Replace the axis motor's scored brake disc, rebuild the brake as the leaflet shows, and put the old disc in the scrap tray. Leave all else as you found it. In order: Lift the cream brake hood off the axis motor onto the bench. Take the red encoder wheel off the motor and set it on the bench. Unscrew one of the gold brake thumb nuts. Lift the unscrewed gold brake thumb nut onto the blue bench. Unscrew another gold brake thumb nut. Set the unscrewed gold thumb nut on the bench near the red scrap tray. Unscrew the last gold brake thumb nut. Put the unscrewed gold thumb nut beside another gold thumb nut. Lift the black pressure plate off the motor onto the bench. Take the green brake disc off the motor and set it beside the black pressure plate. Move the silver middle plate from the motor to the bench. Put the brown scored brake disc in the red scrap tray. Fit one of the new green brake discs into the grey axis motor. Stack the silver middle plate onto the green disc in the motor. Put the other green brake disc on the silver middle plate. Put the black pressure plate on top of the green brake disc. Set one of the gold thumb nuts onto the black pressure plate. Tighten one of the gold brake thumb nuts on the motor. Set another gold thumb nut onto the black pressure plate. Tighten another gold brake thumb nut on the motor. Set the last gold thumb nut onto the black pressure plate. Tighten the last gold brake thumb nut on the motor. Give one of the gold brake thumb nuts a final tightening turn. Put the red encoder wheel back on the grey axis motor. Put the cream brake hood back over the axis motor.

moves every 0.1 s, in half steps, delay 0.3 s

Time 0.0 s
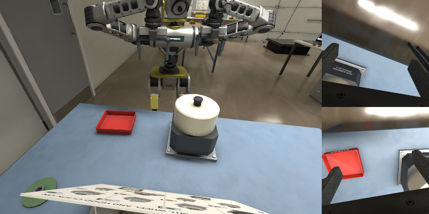C535 R491552420500600500600500504110e425515444 L559553443500600500600500504110e626515461

hold
R500494500 L500494500
R500480500e500482500 L500480500e500482500
R500464500e500464500 L500464500e500464500
R500456500e500456500 L500456500e500456500
R500460500e500458500 L500460500e500458500
R500470500e500466500 L500470500e500466500
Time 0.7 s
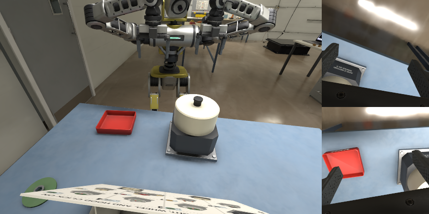C535 R491549420500600500600500504110e426514444 L559549443500600500600500504110e626514461

hold
hold
hold
hold
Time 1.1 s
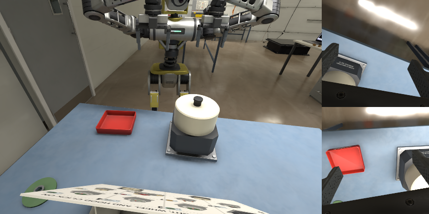C535 R491541420500600500600500504110e425505444 L559542443500600500600500504110e626505462

hold
B501500499
B505500491
B513500477
L498500497 B523499461
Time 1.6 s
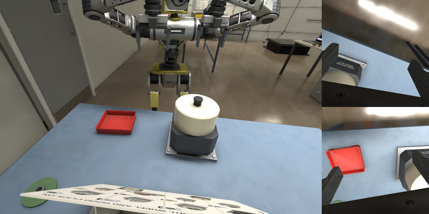C535 R491541420500600500600500504110e425505444 L559542443500600500600500504110e626505462

R498502497 B532498448
B538498438
R497500499 B541498432
B542498430
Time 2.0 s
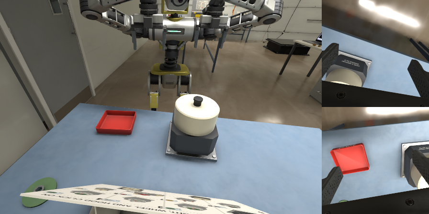C535 R487541418500600500600500499110e421505445 L555542438500600500600500499110e622505449

B540497434
L498500501 B536498441
B529498451
B520499465
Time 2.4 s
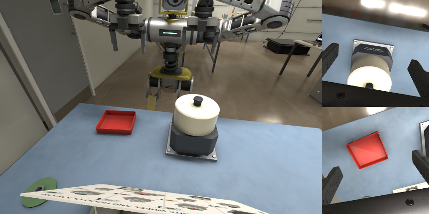C535 R464541408500600500597500478110e407505448 L536542412500600500598500478110e605505412

B511500482
R503498501 L504498502
hold
R503500501
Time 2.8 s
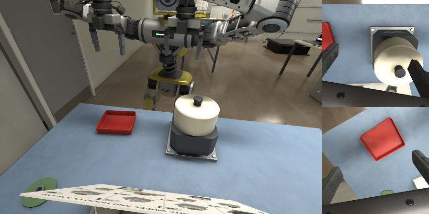C535 R447541404500600500593500463110e397505452 L518542397500600500593500463110e588505387

hold
hold
hold
hold
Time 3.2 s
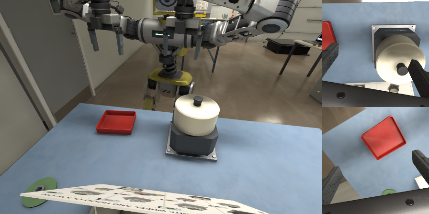C535 R447541403500600500593500462110e397505452 L518542396500600500593500463110e587505386

R469502515 L516514480
R438502533500502500500 L532530458
R418502543 L543542446
R409504547500504500500 L548546438
R407504548e461524583 L551548436
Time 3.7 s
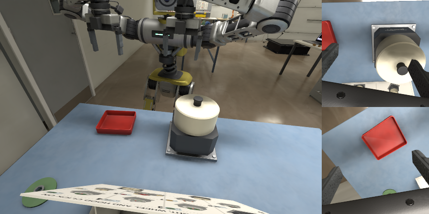C535 R445541405500600500593500463110e396505454 L519543395500600500593500463110e588506386

R406504549e468524583 L551548436
R406504549501502502500e475526578 L546542442498500501500
R406504549501504502500 L538534452
R406504549501504502500 L523520473
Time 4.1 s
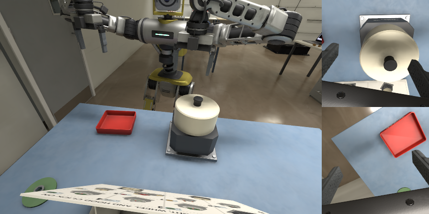C535 R426542415500600499592499460110e386511471 L529553381500600501593500463110e599515389

R406504549501504502500
R406502549 L500500500
R409502547500502500500e502508565
R416504543500504500500e505500556
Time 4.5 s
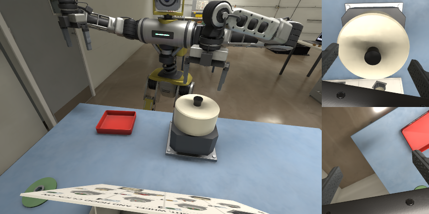C535 R406543426500600499591500458110e382517488 L537560371499600500593501463110e605521392

R430502536e506500542
R459502522
hold
hold
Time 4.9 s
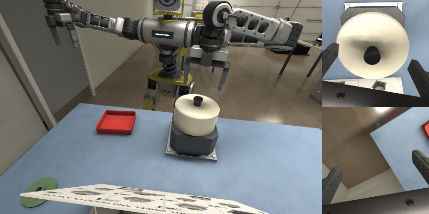C535 R386544437500600499590499456110e382521502 L537560371500600500593500463110e605521392

R500500500
L498504497
L491522482
L487540468500500500460
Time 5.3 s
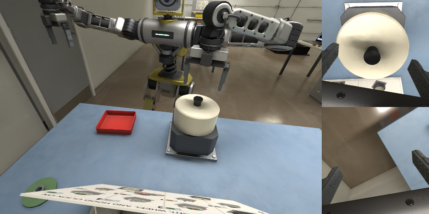C535 R381544440500600499590500456110e382521505 L537560371500600500593500463110e605521392

L490554473500500500460
L493558485500500500465
L498550494
L499536498
